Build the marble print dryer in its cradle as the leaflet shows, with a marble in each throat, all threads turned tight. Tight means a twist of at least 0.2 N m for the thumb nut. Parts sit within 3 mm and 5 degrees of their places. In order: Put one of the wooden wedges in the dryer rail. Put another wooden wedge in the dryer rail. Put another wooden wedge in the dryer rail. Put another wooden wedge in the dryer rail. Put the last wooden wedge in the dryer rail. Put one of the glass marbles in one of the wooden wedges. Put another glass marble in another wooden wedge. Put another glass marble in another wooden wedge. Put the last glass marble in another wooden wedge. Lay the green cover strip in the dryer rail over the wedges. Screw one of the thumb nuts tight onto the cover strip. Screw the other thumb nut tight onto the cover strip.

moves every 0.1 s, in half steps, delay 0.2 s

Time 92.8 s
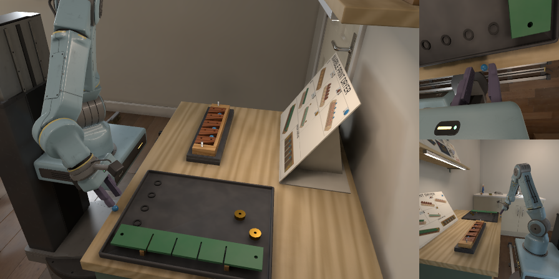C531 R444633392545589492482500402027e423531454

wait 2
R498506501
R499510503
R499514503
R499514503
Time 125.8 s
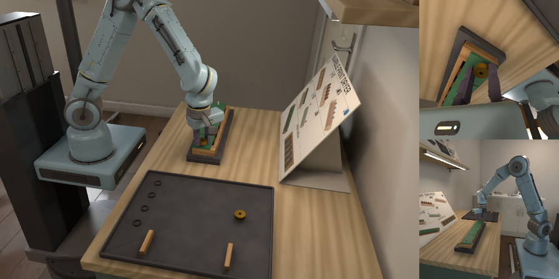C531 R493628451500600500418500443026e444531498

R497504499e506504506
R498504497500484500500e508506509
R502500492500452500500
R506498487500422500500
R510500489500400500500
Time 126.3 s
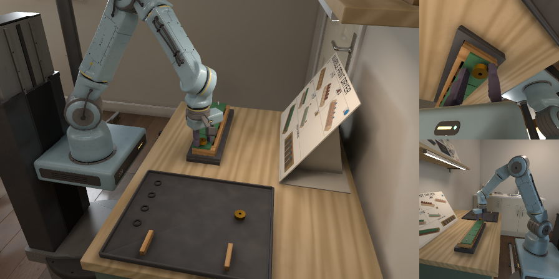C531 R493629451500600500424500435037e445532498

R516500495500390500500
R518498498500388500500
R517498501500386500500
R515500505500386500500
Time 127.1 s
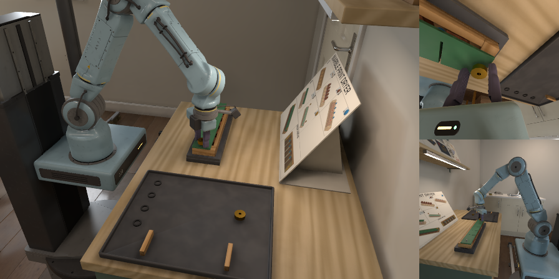C531 R499628450500600499569500427037e442530486

R504500517500388500500
R499500517500388500500
R496500517500388500500
R494500516500386500500
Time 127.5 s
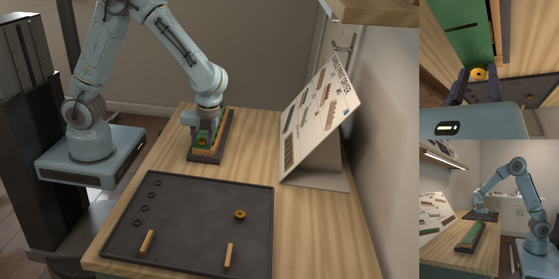C531 R500629453500600500600500505037e440530482

R490500514500388500500
R488500510500390500500
R486500509500392500500
R484500505500392500500
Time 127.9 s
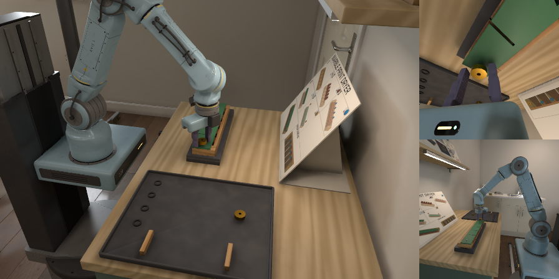C531 R498628457500600500562500579037e436529479

R484498501500392500500
R485500498500394500500
R485500495500394500500
R486500492500396500500
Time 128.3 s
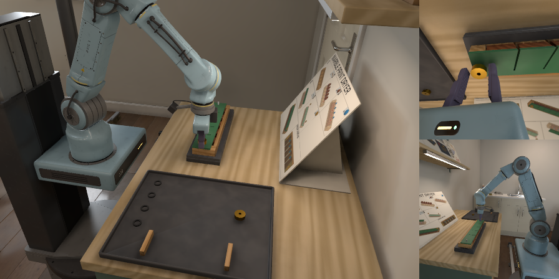C531 R495628457500600500485500599037e433528476

R488500489499398498500
R490500488499398498500
R493500485500398500500
R498500485500398500500
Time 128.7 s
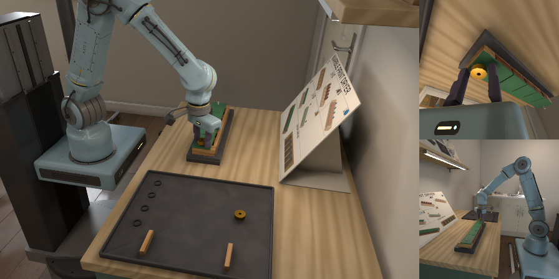C531 R492629456500600500419500558037e430527472

R499500484500396500500
R500500486500398500500
R505500485500398500500e495508465
R509500487500398500500e496510460
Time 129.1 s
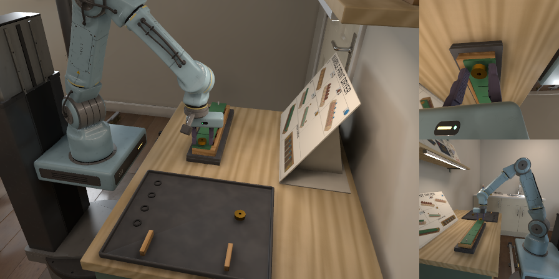C531 R492628452500600500401500484037e428528467

R511500491500404500500e497512462
R512500497500422500500e500512469
R507500500500456500500
R503500501500486500463
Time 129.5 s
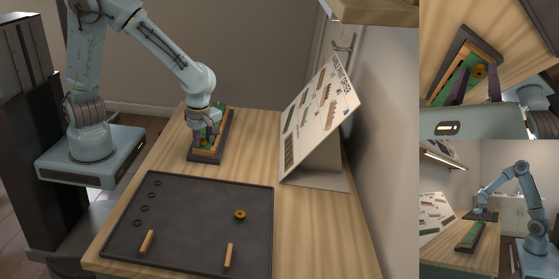C531 R494629450500600500437500422037e428530459

hold
R500500500
hold
hold
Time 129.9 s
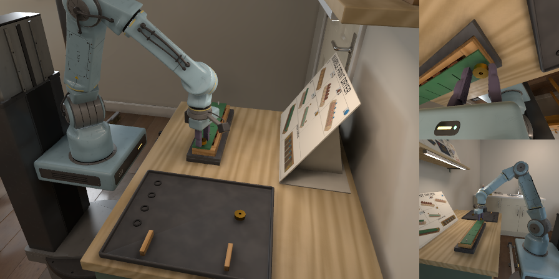C531 R494628450500600500448500415026e428531458

hold
hold
hold
R497500502500536500500
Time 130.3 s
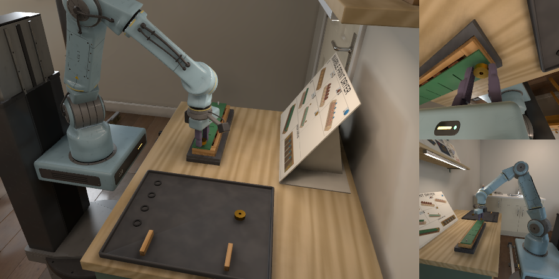C531 R494628450500600500448500415026e428531459

R494500506500574500500
R494500509500594500500
R495502510500602500500
R496502512500606500500
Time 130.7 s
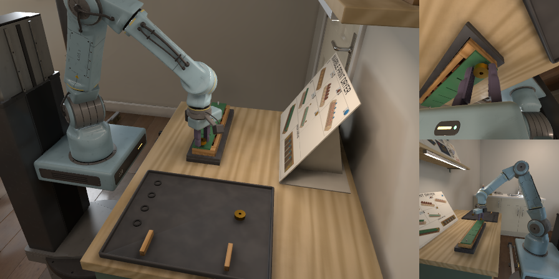C531 R493628451500600500421500439026e428529463

R499502513500604500500
R500502512502602499500
R503502512502602499500
R505502511500604500500
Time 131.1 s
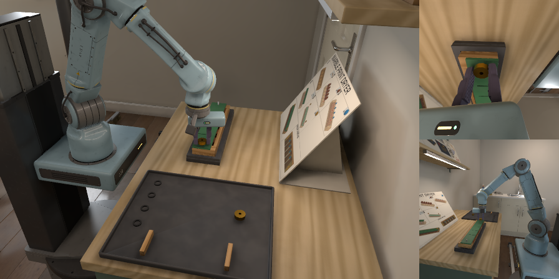C531 R493628453500600499401500513026e429528468

R506502510500604500500
R508502509500604500500
R512502507500604500500
R512502504500604500500
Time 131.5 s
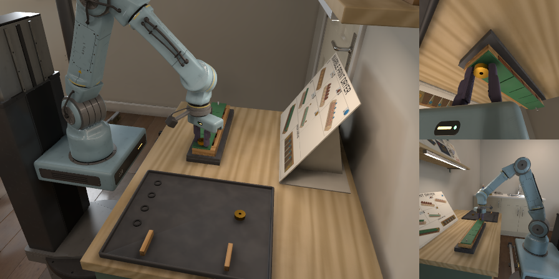C531 R494628456500600500439501579026e431528473

R513502501500606500500
R512502500500608500500
R512502497502608499500
R511502495502608499500
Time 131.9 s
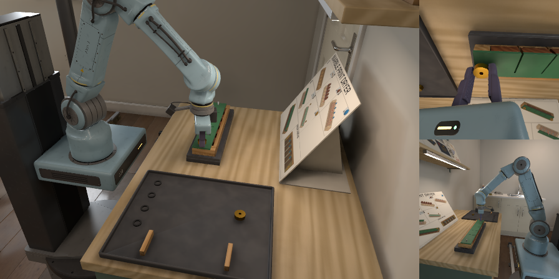C531 R496628456500600499515501599026e435528477

R510502494501612502500
R508502490501612502500
R507502488500612500500
R504502488500614500500
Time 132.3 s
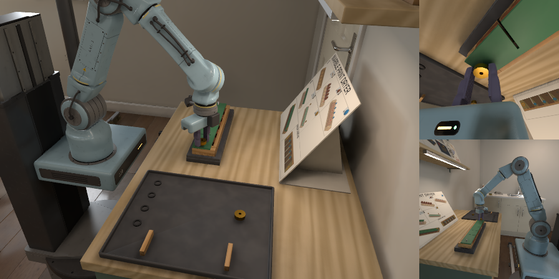C531 R499628455500600500583500556026e438529480

R501504487500616500500
R499504487500614500500
R495504489500612500500
R494504490500614500500
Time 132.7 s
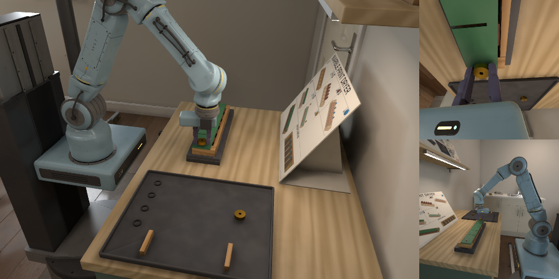C531 R499628452500600500596500474026e441530484

R490504492500614500500
R488504493500616500500
R488504496500612500500
R487504499500612500500
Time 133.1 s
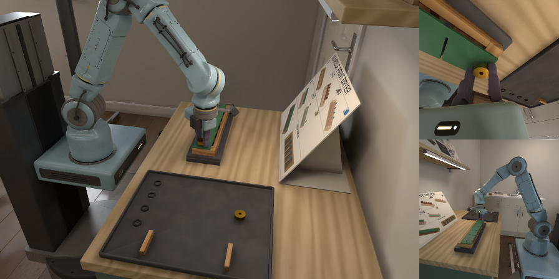C531 R497628450500600500543500409026e442530489

R488504503500614500500
R489504505501612502500e507502526
R490506506501602502500e511506529
R493506507500590500500e521514548
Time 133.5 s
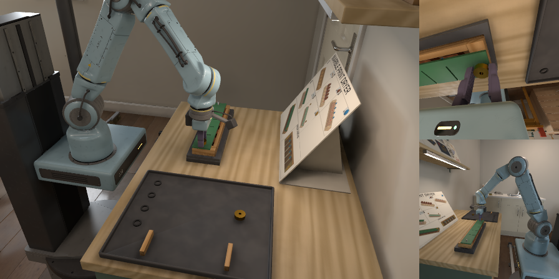C531 R495628450500600500460500409026e444531495

R496506505498556501500e521516544
hold
hold
hold
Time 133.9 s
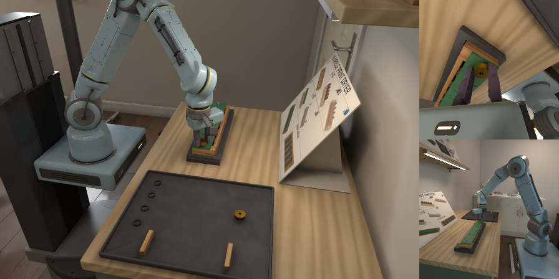C531 R493628451500600500418500442026e446533502

R497504499500498500511e506502506
R496506498500494500500e510506508
R500504493500464500500e505502497
R504500491500428500500
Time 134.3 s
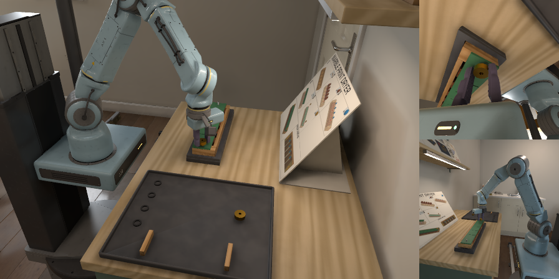C531 R493629451500600500419500442034e447534503

R508498490500404500500
R515498493500394500500
R517500496500388500500
R516500499500384500500
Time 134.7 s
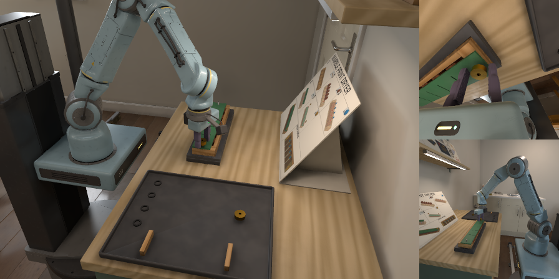C531 R494629449500600500462500407037e446532496

R515500502500386500500
R516500506500386500500
R514498510500386500500
R511498514500386500500
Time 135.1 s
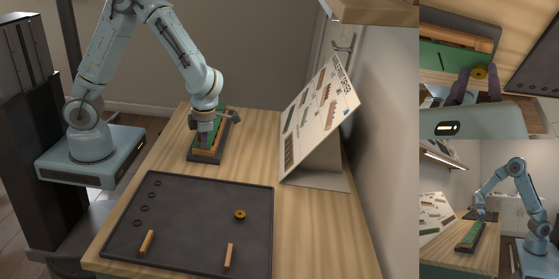C531 R498629449500600500546500411037e444531490

R509500514500388500500
R505500516500386500500
R501500516500388500500
R497500518500386500500
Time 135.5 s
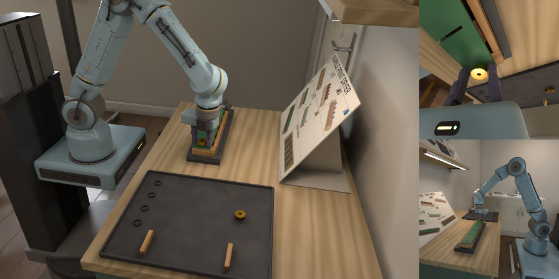C531 R500629452500600500597500477037e442530485

R494500516500386500500
R490500514500386500500
R488500510500390500500
R488500510500390500500
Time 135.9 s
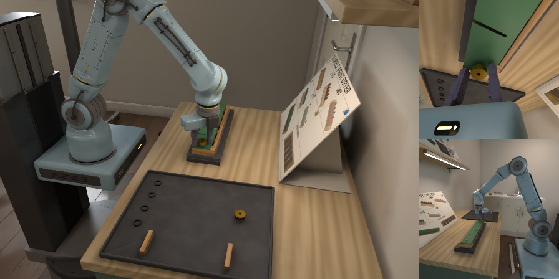C531 R499629456500600500581500559037e439529482

R485500507500390500500
R485500502500392500500
R485500498500396500500
R483500496500396500500
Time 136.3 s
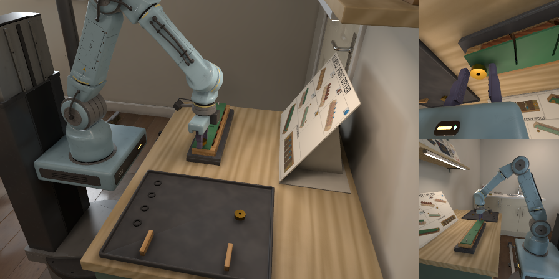C531 R496629457500600500510500599037e435528478

R486500492500396500500
R487500491500398500500
R491500489500396500500
R491498486500396500500
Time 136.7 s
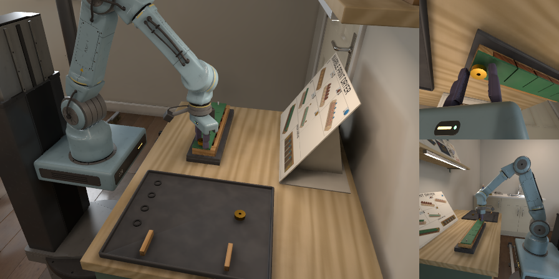C531 R493629456500600500437500578037e432527475

R495500484500396500500
R498500485502398499500
R502500485502398499500
R504500483500398500500
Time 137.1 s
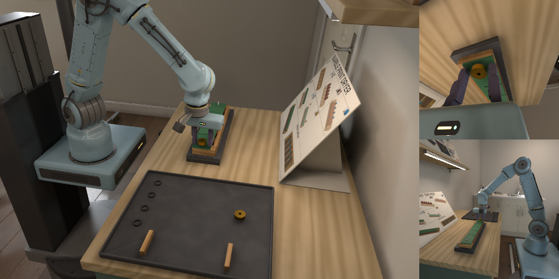C531 R492629454500600500400500510037e430528470

R505500485500396500500
R509500492500402500500e495510463
R514500496500412500500
R511500498500444500500
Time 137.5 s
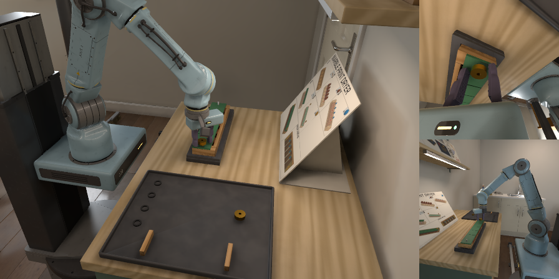C531 R492629450500600500422500437037e429529463

R504500502500478500463
hold
hold
hold
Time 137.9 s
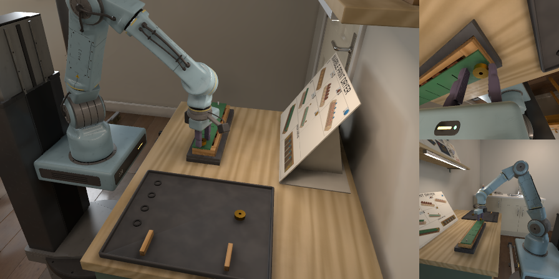C531 R494629450500600500448500415030e429530461

hold
hold
R497500502500536500500
R493500504500574500500
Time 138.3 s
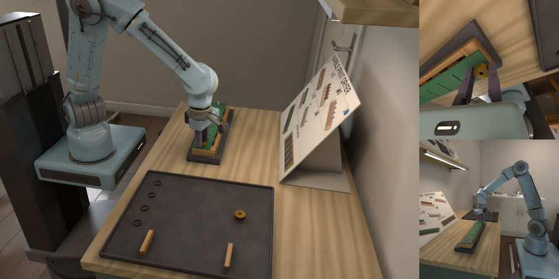C531 R494629450500600500448500415025e429530461

R493500507500594500500
R494500509500602500500
R495502510500606500500
R498502511500606500500
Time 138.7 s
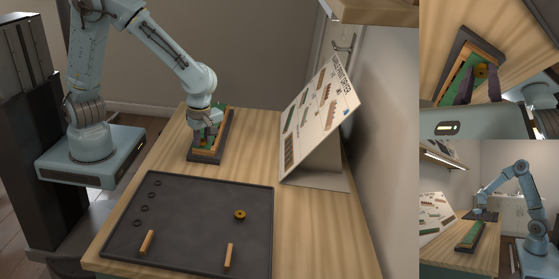C531 R493629452500600500411500455025e429529466

R500502512500604500500
R502502511500602500500
R504502510500604500500
R506502510500604500500
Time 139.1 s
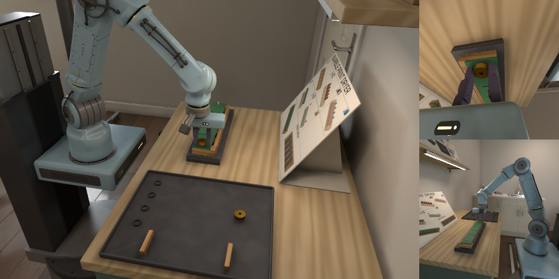C531 R493629454500600500405500532025e431528471

R507502507500602500500
R509502506500604500500
R510502505500606500500
R511502502500604500500
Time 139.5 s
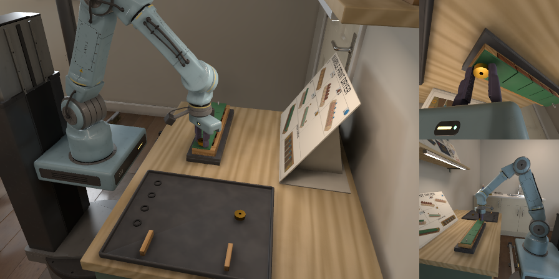C531 R495629456500600500456500590025e433528476

R512502500500606500500
R511502498500608500500
R511502495500608500500
R510502494500612500500
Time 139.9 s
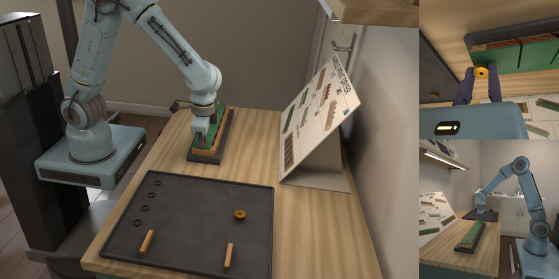C531 R497629456500600500534500594025e436528479

R508502490500612500500
R505502490500614500500
R502502489500612500500
R501504490500614500500
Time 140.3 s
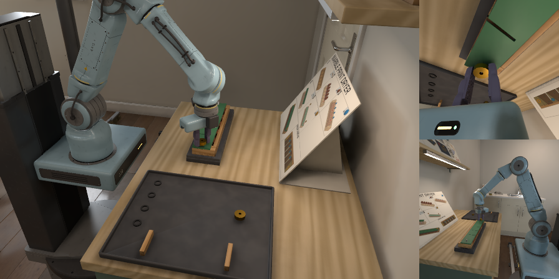C531 R499629454500600499593500537025e440529483

R498504489500614500500
R495504489502614499500
R494504490502614499500
R491504494500614500500
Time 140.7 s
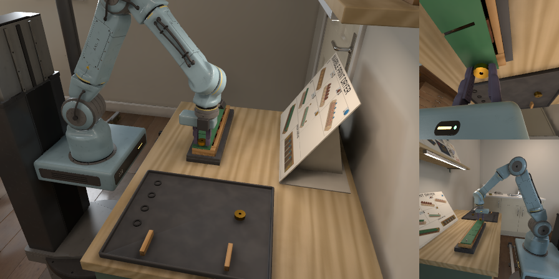C531 R499629451500600499589500454025e442530487

R490504495500612500500
R489504498500614500500
R487504499501614502500
R489504502501616502500
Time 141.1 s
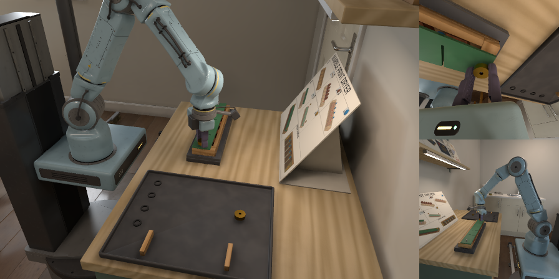C531 R497629450500600500523500403025e444531493

R489504505500614500500
R490506506500600500500
R492506505500586500500e529522553
R495506503501554502500e527522547
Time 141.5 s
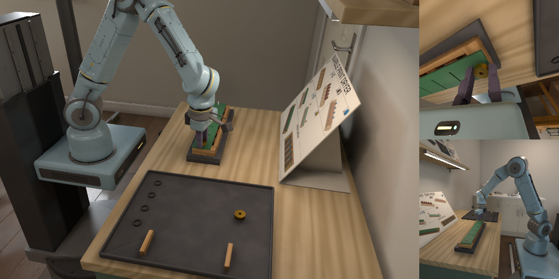C531 R494629450500600500441500419025e447533500

hold
R500504500498502501500
R500504500498500501500
hold
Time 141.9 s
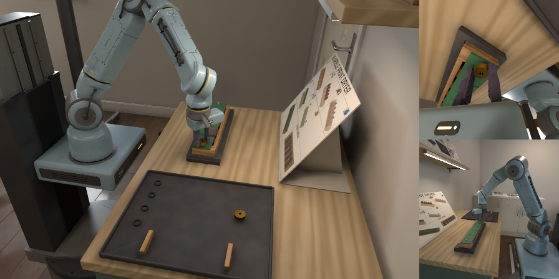C531 R493629451501600500418501442025e450535506

R500504500500498500512
R499506498
R498506497499494503500e510506508
R500502493498468501500e507504500
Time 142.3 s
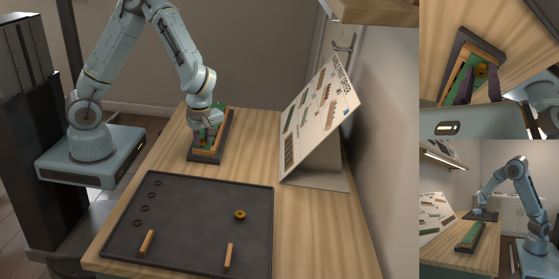C531 R493629451501600500418501442028e450535506

R504500491500432500500
R507498488500406500500e482482452
R514498491500394500500
R517498496502388499500
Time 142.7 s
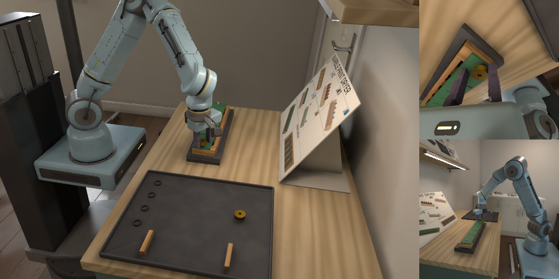C531 R494629449500600500443500418037e449534501

R517500501502386499500
R515500502500386500500
R516500506499386498500
R514498510500386500500
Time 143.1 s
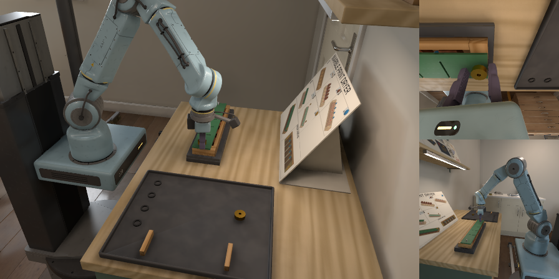C531 R497629449500600500523500403037e446532493

R510498512500386500500
R510500515500386500500
R505500516500386500500
R502500518500386500500
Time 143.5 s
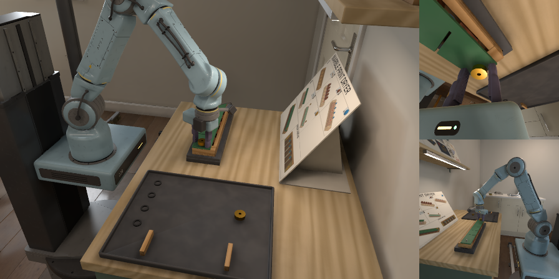C531 R500629451500600500589500455037e444531488

R497500518500388500500
R494500516500386500500
R491500513500388500500
R489500512500390500500
